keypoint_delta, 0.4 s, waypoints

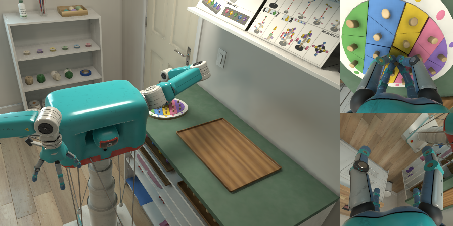R -315 772 716, 0 100 0, 87 0 49, 126, tips 0 -73 123, 72 0 123, 0 72 123, -72 0 123. L 62 1053 1627, 0 100 1, 31 -1 95, 6, tips 0 10 123, 9 0 123, 0 -10 123, -10 0 123. Base. Camera 1094, 5 57 82, 100 -9 0

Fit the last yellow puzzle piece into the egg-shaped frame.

R500500500500500500500500500i500500500m500500500r500500500 L500504499499500495503500507t500488493i483500490m500518489r518500489 B500500500
